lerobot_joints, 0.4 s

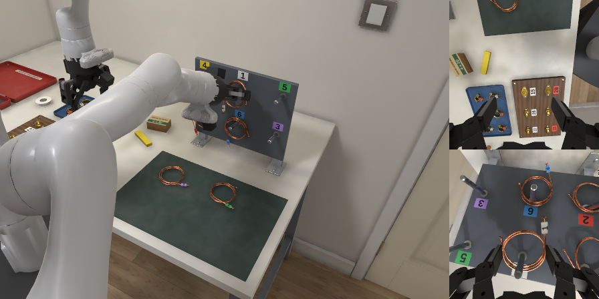R joints 70 59 27 44 26 31 135, 619 377 240, 79 39 -47, -52 83 -18, 68. L joints -5 7 46 113 -5 63 -66, 285 561 187, 0 0 -100, -87 -50 1, 85. Camera 205 -308 687, 39 68 -62, 88 -47 5
{"right_j1.pos": 70.2, "right_j2.pos": 59.0, "right_j3.pos": 26.5, "right_j4.pos": 43.7, "right_j5.pos": 25.5, "right_j6.pos": 30.7, "right_j7.pos": 135.2, "right_grip.pos": 80, "left_j1.pos": -4.9, "left_j2.pos": 6.9, "left_j3.pos": 46.1, "left_j4.pos": 112.6, "left_j5.pos": -5.5, "left_j6.pos": 63.1, "left_j7.pos": -66.4, "left_grip.pos": 100}

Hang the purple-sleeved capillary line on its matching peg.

{"right_j1.pos": 70.3, "right_j2.pos": 59.0, "right_j3.pos": 26.7, "right_j4.pos": 44.1, "right_j5.pos": 25.6, "right_j6.pos": 30.3, "right_j7.pos": 134.9, "right_grip.pos": 100, "left_j1.pos": -4.9, "left_j2.pos": 6.9, "left_j3.pos": 46.1, "left_j4.pos": 112.5, "left_j5.pos": -5.5, "left_j6.pos": 63.1, "left_j7.pos": -66.4, "left_grip.pos": 100}
